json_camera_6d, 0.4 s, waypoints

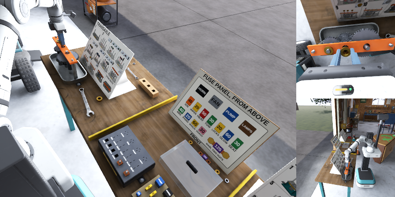R -502 -334 1054, -13 69 71, 58 64 -51, 29. Base. Camera 774, 13 -69 -71
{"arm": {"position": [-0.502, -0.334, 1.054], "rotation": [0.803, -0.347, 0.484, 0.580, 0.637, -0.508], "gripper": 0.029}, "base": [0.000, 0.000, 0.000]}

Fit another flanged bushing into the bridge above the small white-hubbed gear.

{"arm": {"position": [-0.505, -0.327, 1.062], "rotation": [0.804, -0.347, 0.484, 0.580, 0.637, -0.508], "gripper": 0.000}, "base": [0.000, 0.000, 0.000]}
